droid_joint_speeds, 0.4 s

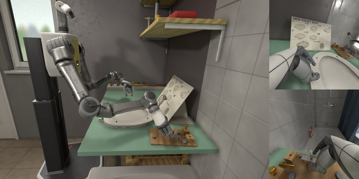R joints 20 32 -20 80 -12 -85 136, 670 -527 833, 55 -15 -82, -26 -97 0, 19, tips 15 26 134, 17 76 135, 7 47 80, -11 44 72. L joints 9 13 -34 120 25 -64 52, 518 -28 894, -11 -70 -71, -99 15 0, 16, tips 15 -28 135, 16 -73 136, 7 -47 80, -11 -43 72. Torso joints 780. Base. Camera 329 -1107 1281, 20 93 -30, 98 -21 2

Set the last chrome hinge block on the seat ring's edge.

[0.06, -0.04, -0.03, -0.21, -0.02, 0.14, 0.05, 0.89, 0.002, 0.017, 0.000, 0.001, -0.015, 0.000, 0.000, 0.000, 0.000, 0.000, 0.000, 0.000, 0.00, 0.00, 0.00, 0.00, 0.00, 0.00, 0.00, 0.85, 0.000, 0.000, 0.000, 0.000, 0.000, 0.000, 0.000, 0.000, 0.000, 0.000, 0.000, 0.000, 0.000, 0.000, 0.000, 0.000]
